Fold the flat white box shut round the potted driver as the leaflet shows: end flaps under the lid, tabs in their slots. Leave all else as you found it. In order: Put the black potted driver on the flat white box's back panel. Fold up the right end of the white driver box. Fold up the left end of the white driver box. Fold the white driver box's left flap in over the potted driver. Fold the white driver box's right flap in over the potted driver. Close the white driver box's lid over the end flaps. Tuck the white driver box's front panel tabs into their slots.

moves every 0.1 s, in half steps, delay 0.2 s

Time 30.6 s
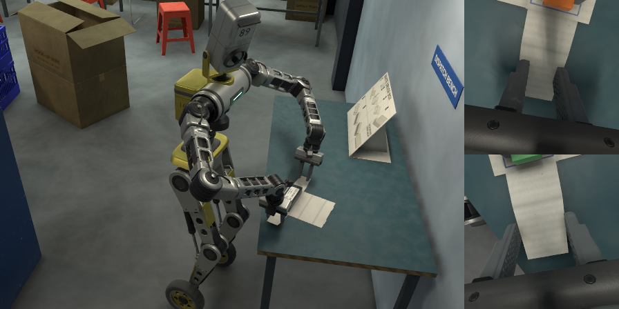C535 R559804586513596525588500453049e493727539 L593804650487596475412500547028e591738734

L500500500500500500495
hold
L500500500500500500495
hold
L500500500500500500496
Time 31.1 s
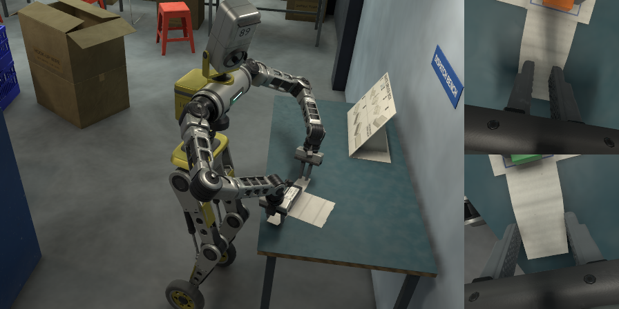C535 R559804586513596525588500453049e493727539 L593804650487596475412500547013e591738734

hold
L500500500500500500497
hold
L500500500500500500540
L500500500500500500540
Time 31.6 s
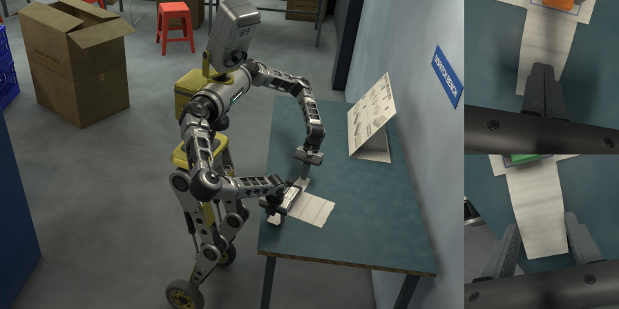C535 R559804586513596525588500453049e493727539 L593804650487596475412500547000e591738734

L500500500500500500540
L500500500500500500526
hold
hold
L500502500
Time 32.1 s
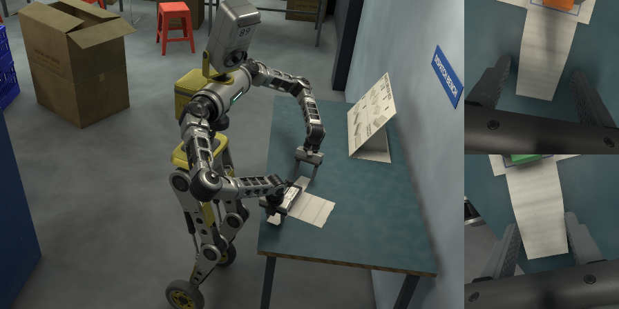C535 R559804586513596525588500453049e493727539 L593804650487596475412500547066e591738734

L502508502505500497500
L501516504509500495500
L500518502509500495500
L500516502507500497500
L500508502504500499500
L500502500
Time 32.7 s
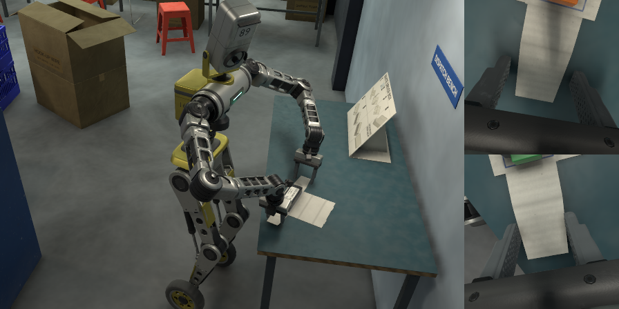C535 R559804586513596525588500453049e493727539 L594807650490598481412500547066e592739732

hold
L500502500500500500495
hold
hold
L500502500500500500495
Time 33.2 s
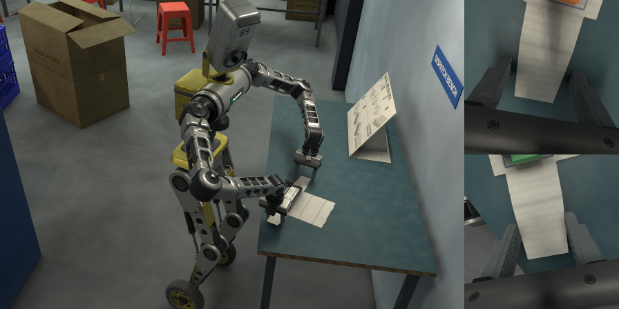C535 R559804586513596525588500453049e493727539 L594808651490598482412500547061e592739731

hold
L500502500500500500495
hold
L500502500500500500495
hold
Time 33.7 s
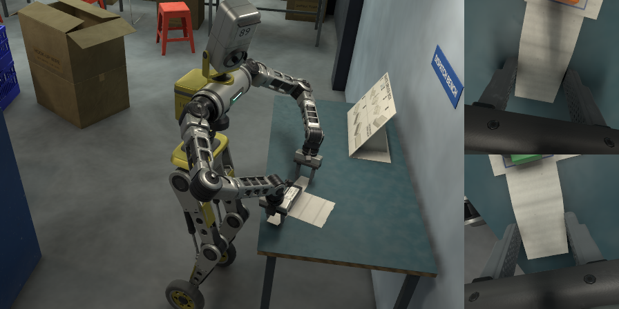C535 R559804586513596525588500453049e493727539 L594808651490598482412500547051e592739731

L500502498500500500495
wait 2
R500496502 L498496498
R502492502 L498490498
R501488504502500500500 L499480496498500502500
R503484507502500498500 L497474493496500501500
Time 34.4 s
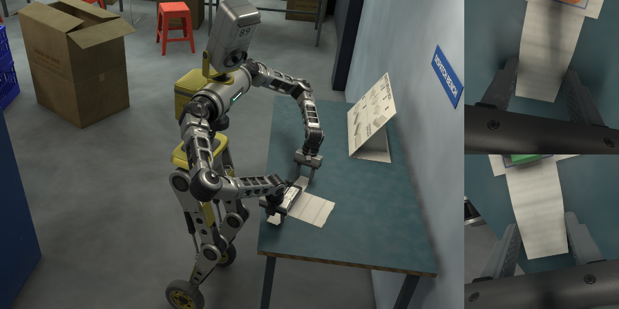C535 R559804586513596524588500453049e493727539 L594807651491598483412500547049e592739731

R505478509502500498500 L495468491
R506474511502500498500 L492464487498500502505
R509470518502500498500 L489462482498500502500
R511470520502500498505 L486464475496502501505
R514472525504500499500 L484466471
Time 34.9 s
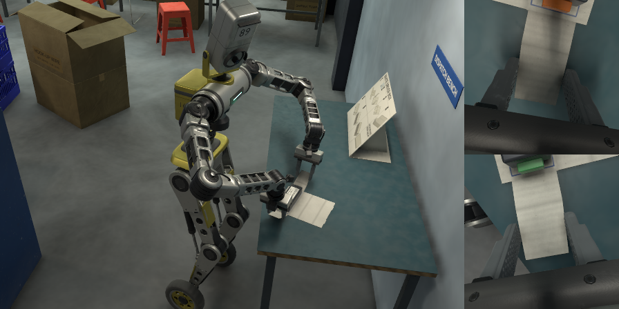C535 R560799588514596526588500453048e493725538 L593800649490598481412500547048e593737731

R516474529 L483470469495500503500
R517480531502500498500 L481478466
R517486531502500498500 L481482466496500501500
R517490531502500498505 L483488467
R517494533502500498500 L483494469498500502500
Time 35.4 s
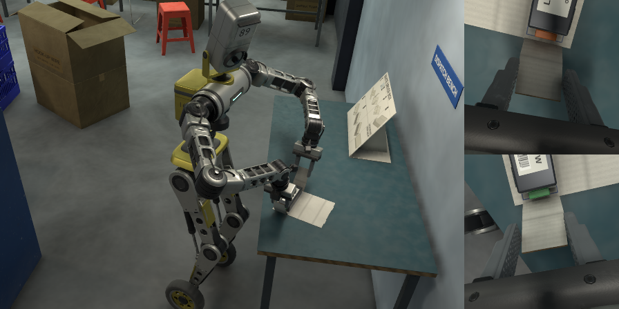C535 R564791595515595528588500453048e498724539 L589791642488597478412500547048e595735726

R515498531502500498500 L484496471
R514502527502500498500 L486500473498500502500
R511504520 L489502480498500502505
R508504515502500500522 L492504485498500502522
R503504509 L495504491500500500500
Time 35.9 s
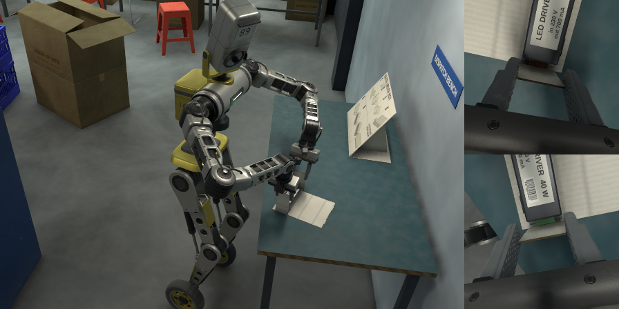C535 R568789603516594529588499453048e505725542 L585789634487596476412500547048e596737719

hold
hold
hold
hold
R491492480502500498489 L505488517490480498485
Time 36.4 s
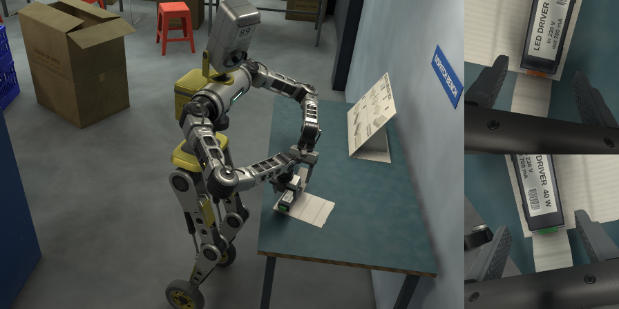C535 R569790605516594530588500453070e506726543 L583790631487596476412500547070e596737717

R480482460505500497478 L511478534478458496471
R475478455507500497500 L511476542474452496500e482490594
R477480456507500497487 L513478543474452498486e475490587
R477484454507500497500 L515482543476452498500
R477490454507500495484 L517488543478452496490
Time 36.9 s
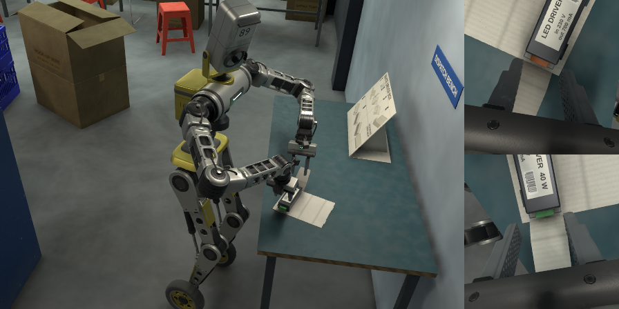C535 R566787599518593533588500453048e498724539 L585786637497592462403507524041e593736730

R480496452509500495500 L521494544481450495500
R482500450509500495487 L523500546481450495491
R483508455509500495500 L523506546481450495500
R488514464509500495495 L521510542481450495494
R492522472509500497500 L518518535483448495500
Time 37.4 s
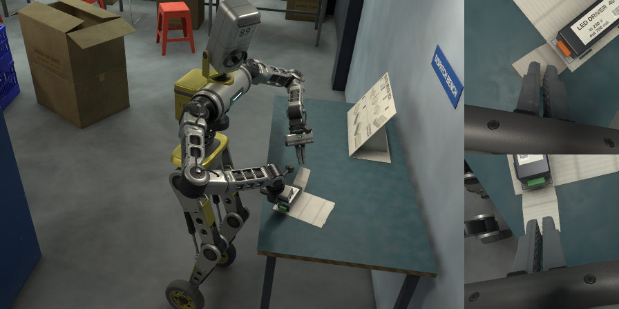C535 R560784585522589540588500453002e483721536 L590783650522582448404511476006e583736750

R497530481507500497500 L516524527483448493500
R499538492e502504500 L512534514481448493500
R502542498502500498500 L507542505481450495500
R506544503 L502546500481450495500
R505542507502500498500 L499542496483452493500
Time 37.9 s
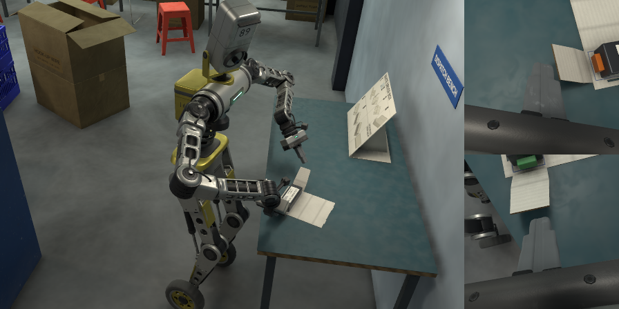C535 R558791579524586545588500453000e478722536 L595789658551572452427507432000e574744756

R510518516 L491512482490470496500e483552457
R516492527 L484480471e503528458
R517478531 L482468465498498498500e507522461
R517472533 L480472464498500498500e503526458
R519472534 L480476460498500498500
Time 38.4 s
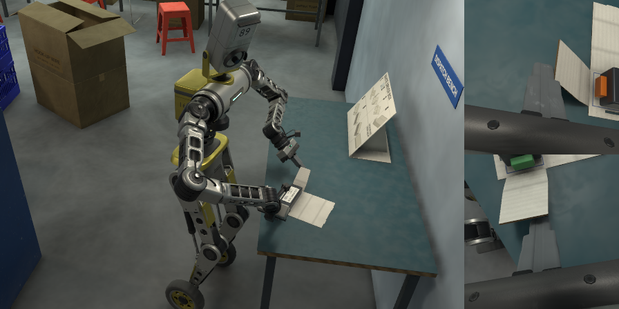C535 R560798582525585547588500453000e482725537 L593794655567564464453500412000e568759746

R520476536 L479480458498500498500
R522480538 L477488456499500496500
R521486542 L475494455
R523494544 L476500460498500498500
R525502545 L480506462498500498500
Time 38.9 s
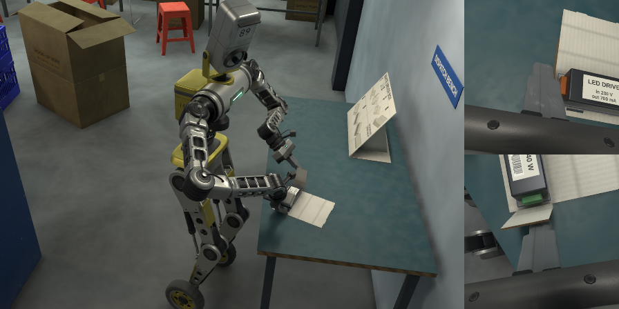C535 R566791592525585547588500453000e489725538 L587789644569562463453500412000e568767733

R523512542 L481516466498502498500e493512468
R518520535 L484522473499502496500e494508477
R512520524 L489524480
R508518515 L492524487498500498500
R505520509 L495520493
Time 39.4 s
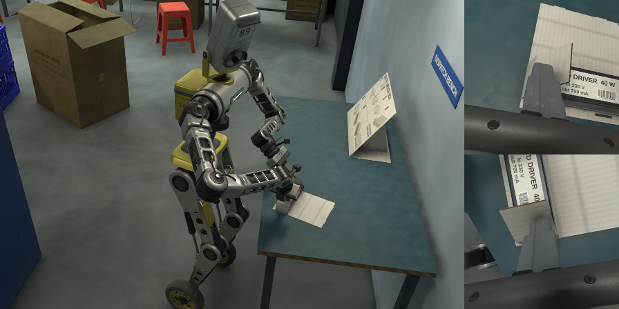C535 R572792603525585547588500453000e499728541 L582791634571559462453500412000e565771723

R501522504 L495516495498500498500
L493510491
R500506500 L491504482500500500526
L486500473
L483500467500500500540
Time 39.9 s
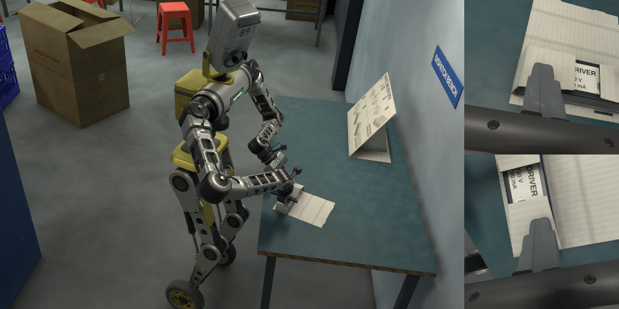C535 R573797606525585547588500453000e501731542 L580796631572557461453500412000e563773721

L480500464500500500526
L479500466500500500536e492506460
L484500471
L489502478
L494502487
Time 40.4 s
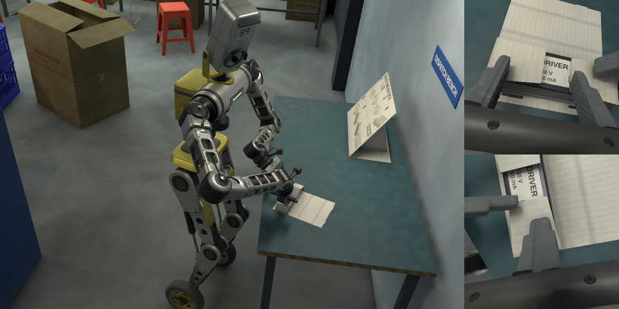C535 R573797606525585547588500453000e501731542 L575796623573557462453500412076e560776711

hold
hold
hold
R533482487495500503500 L500502500
R567466477491500507500 L500504500
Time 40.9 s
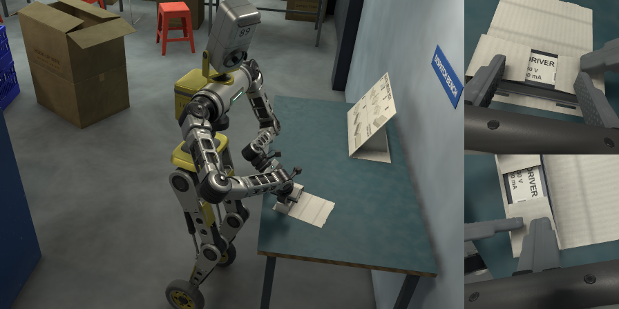C535 R573797606525585547588500453000e501731542 L574796620572557461453500412076e559776708

R590476482487500506500 L502506502
R597498492487500508500 L502506502
R602510495487500508500 L500504500
R603514493487500506500
R595518491487500504500
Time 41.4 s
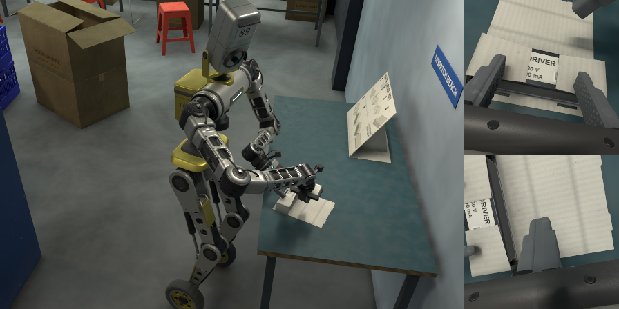C535 R593794602520590538588501453000e516729548 L574797620573557461453500412076e559776708

R585526488489502504500
R572540483
R552550482496500499500
R527546486
R507534495
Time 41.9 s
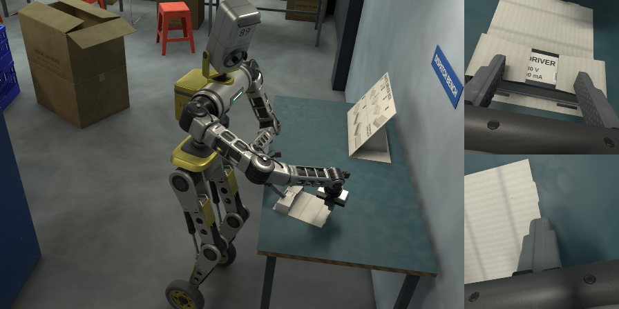C535 R616801599516594531588501452000e537731569 L574797620573557461453500412076e559776708

R494520501
R489508506
R489502506
R489500506
R491494505
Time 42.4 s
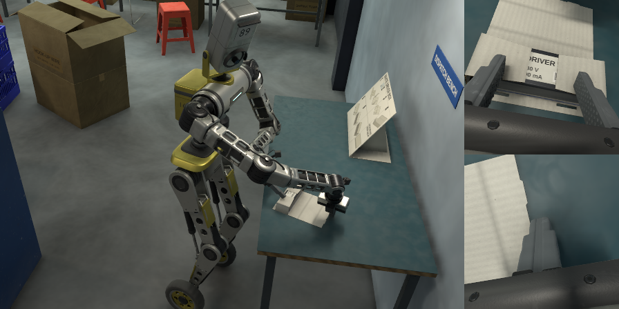C535 R616807599517594530588499453000e539735574 L574797620573557461453500412076e559776708

R493486505
R495474503
R495464505
R489454506
R484446510
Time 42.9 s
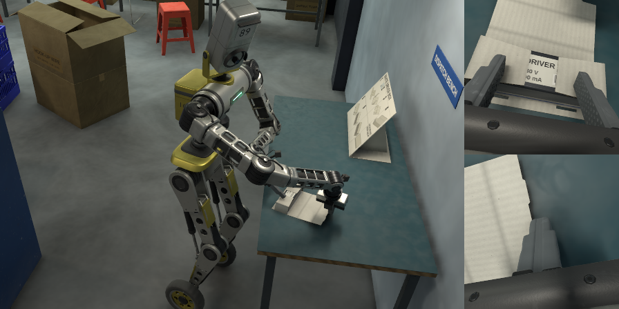C535 R615803599517594529588499452000e537733570 L574797620573557461453500412076e559776708

R478442513
R471440517e485466467
R462442520e480464464
R455446525e477468466
R451454528
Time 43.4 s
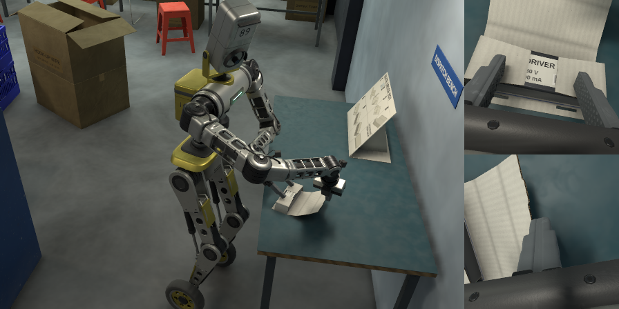C535 R610788602517594529588499452000e534725562 L574797620573557461453500412076e559776708

R446460530
R440470533
R435478536
R435492536
R449502528502500500516
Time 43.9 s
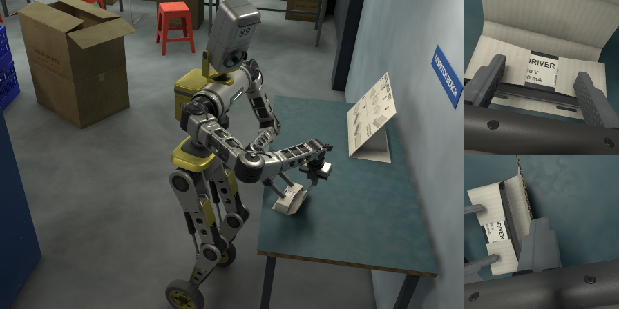C535 R595776610517594529588499452000e527718554 L574797620573557461453500412076e559776708

R502504498
R558502469500500502532
R584506457
R584516455500500500514
R580526456
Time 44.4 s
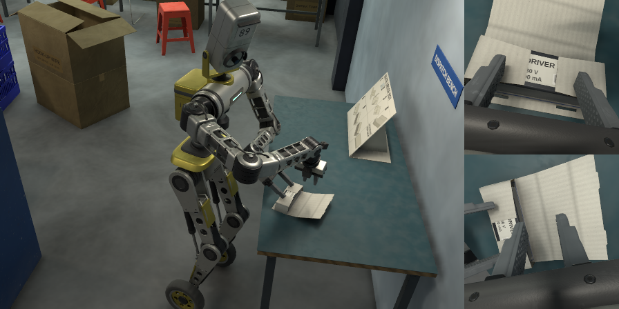C535 R595777610516594530588500452032e526718552 L574797620573557461453500412076e559776708

R578536456498500498500
R576548458497500491500
R567554462494500487500
R540538476
R515514492497500495500
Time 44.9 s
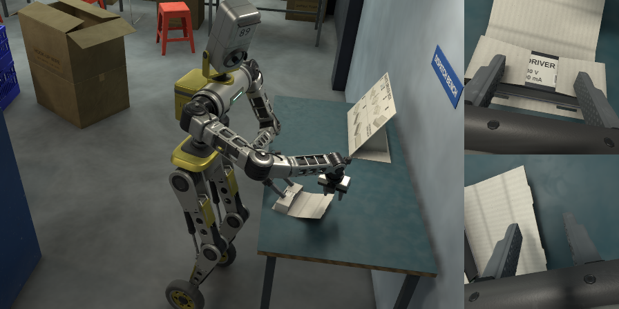C535 R616786599519594529588497452046e536723563 L574797620573557461453500412076e559776708

hold
hold
R507532495498500498500
R511562492499500496500
R513576494499502496500
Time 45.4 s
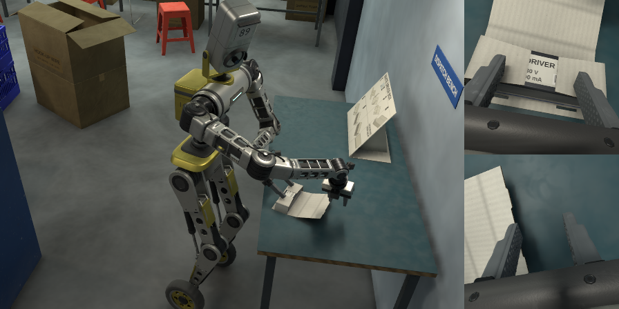C535 R620790597522594527588493453046e538725567 L574797620573557461453500412076e559776708

R511566496498502498500
R489528506504500511500
R467482517512500524500
R451452526517500531500
R438444534519500534500
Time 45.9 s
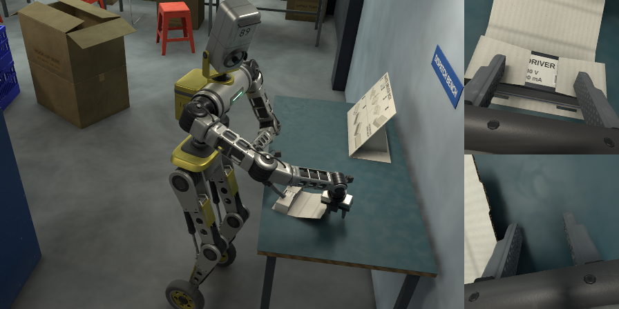C535 R620803597519594529588497452046e540733574 L574797620573557461453500412076e559776708

R428448541519500534500
R426456541517500531513
R433470538517500531500
R442484531516500529513
R449498528516500527500
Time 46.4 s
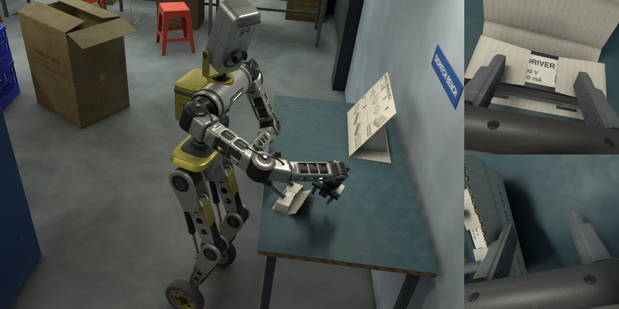C535 R602790607491589544583531454059e538729568 L574797620573557461453500412076e559776708

R449510528516500527510
R449522528514500527500
R453530527512498524500
R457534525514498527500
R462532522514500527487
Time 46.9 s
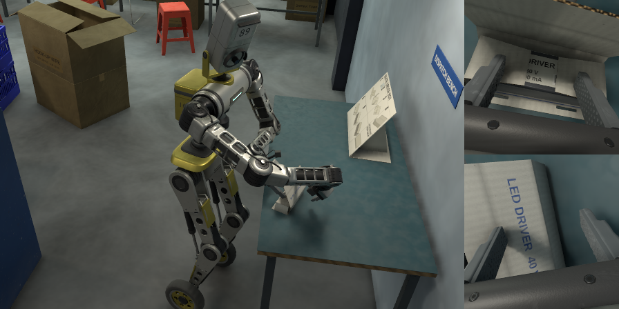C535 R588791614470577556572557460080e536733568 L574797620573557461453500412076e559776708

R473520514510500516500
R485504508503500505484
R489494504
R491492505
hold
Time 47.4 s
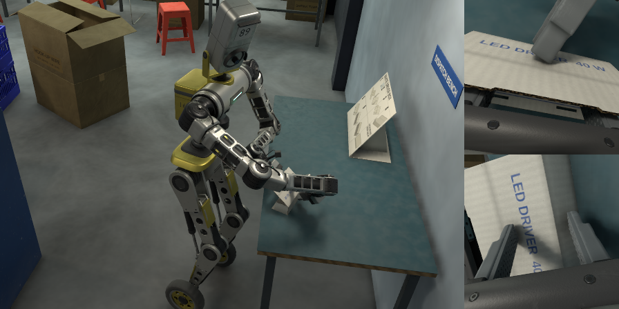C535 R580796619458566562562571466055e535739572 L574797620573557461453500412076e559776708

hold
hold
R500502500498500498500 L495500503502502502500
R500502502497500495500 L490498509
R498502502495500493500 L477496515506502511500
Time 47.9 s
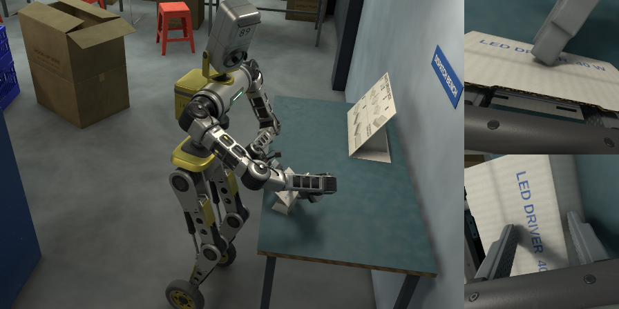C535 R579795619458567562562570466056e534739570 L574797620572557461453500412076e559776708

R498502502495500491497 L464496520513500522500
R498504502494500487500e487488478 L458496523516500529500
R498506502491500482500 L455496525516500529500
R498506500489500480500 L456494523516500529500e486506486
R498506500487500478496 L460492522516498527500e487504482
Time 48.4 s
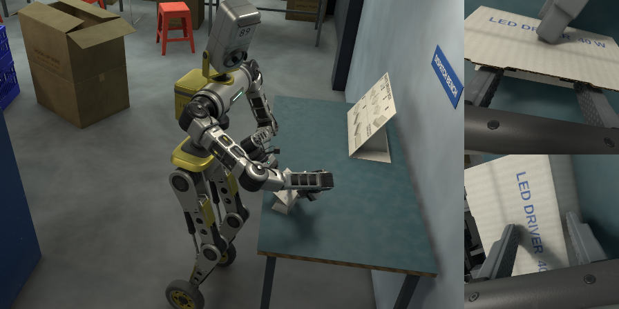C535 R579795619465573558569562463053e532737566 L566796625561572466452500413076e556777709

R500508500487500478500 L473484516513498522500
R500508500485500477500 L483478507510500516500
R500510500484500475500 L498478500505500505500
R498508500486500473500 L511482496498500498500
R498506500493500483500 L515504492495500493500
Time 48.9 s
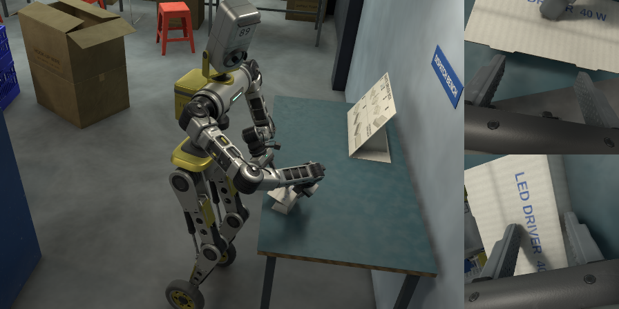C535 R579797619482586548580541456049e527734559 L558792629545586475452500412076e553778704

R500502500497500493497 L518528491497500493500
L513542492
L507546497500500502500
L504542499501500504500
L507538497503500505500
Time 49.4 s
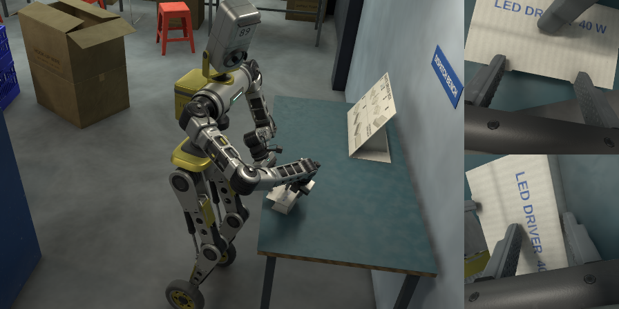C535 R579798619491590544584530454046e525733556 L561797627548584474452500412076e554778705

L509532495503500505500
L511526496503500505500
L513520494503500505500
L513514492e511496496
L513504494
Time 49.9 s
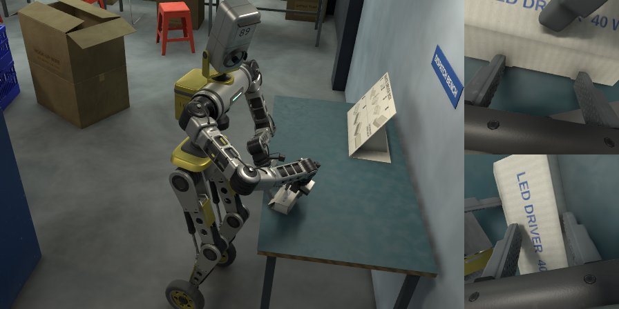C535 R578798619491590544584530454046e525733556 L563805626545586475452500412076e553778707

L513498494
L513494492
R498502502 L515492492498500498500
R495504503502500502500 L518492491
R495506503 L515494492
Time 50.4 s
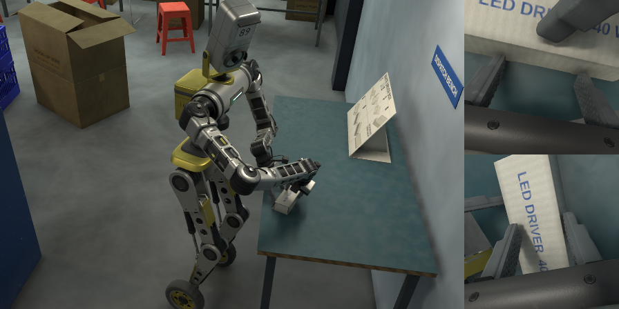C535 R579798619492590543584530454047e525733556 L566805625543587476452500413076e555778706

R495508503 L511498494
L511500496
R495508503 L507500497
L500500502
R493504503 L489498508
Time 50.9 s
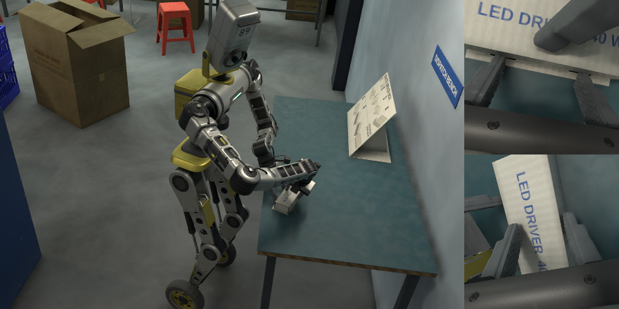C535 R579798619492590544584530454047e525733556 L567805624543587476451500413076e556777705

R493498503 L475496514
R495486503 L476494512498498498500
R500476500 L482496509
R500482500 L489496504
hold
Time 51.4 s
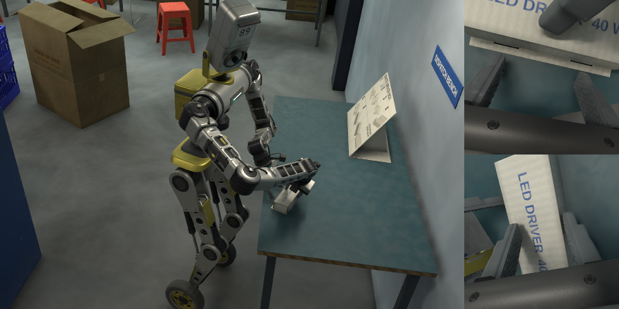C535 R578797620491589544584531454046e525733556 L563804626545586475452500412076e554778707

R500500500 L500500500
hold
R499494494498500498526 L502494502
R489468470495500491500 L502462511499500496500
R479442442492500485529 L507430519497500491507e521492497
R476432423491500482500 L516420525492500485500
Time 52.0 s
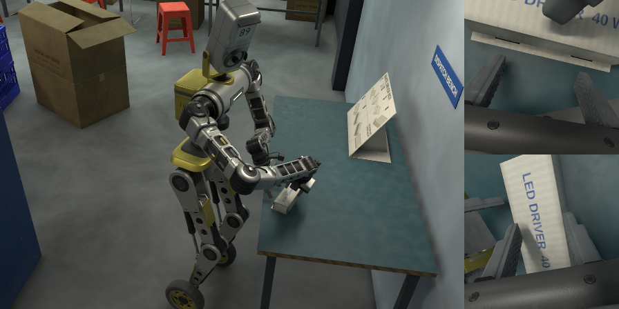C535 R578795619492590544584530454051e524732555 L562803627545586475452500412076e553778707

R479436418489500482510 L526424529487500478507
R481438418489500482500 L533428534486500475500
R482442422490500484500 L533434534486500475500
R488464451495500491500 L521458520492500485500
L507486505497500493500
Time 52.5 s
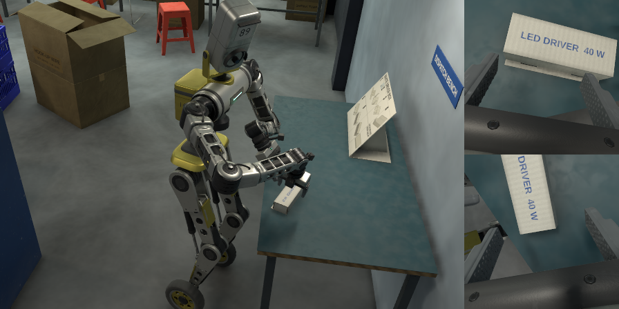C535 R573778599507593535587512452090e508721542 L568783634558575468452500412090e559776711

R500500500
R502500500
hold
hold
hold
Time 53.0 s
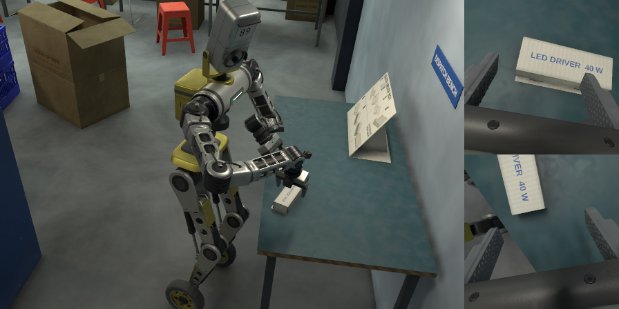C535 R571773593511594534587507452090e502718540 L570778637563569465452500412090e561775714

hold
hold
hold
hold
hold
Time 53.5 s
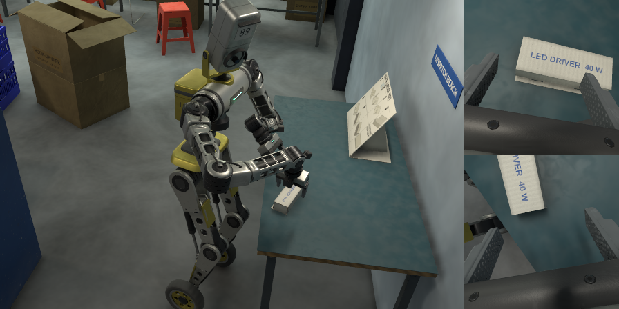C535 R571773593511594534587507452090e502718540 L570778636563569465452500412090e561775714

hold
hold
hold
hold
hold
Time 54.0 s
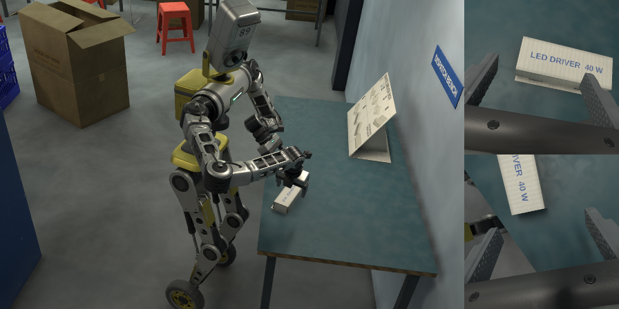C535 R571773593511594534587507452090e502718540 L570778636563569465452500412090e561775714

done
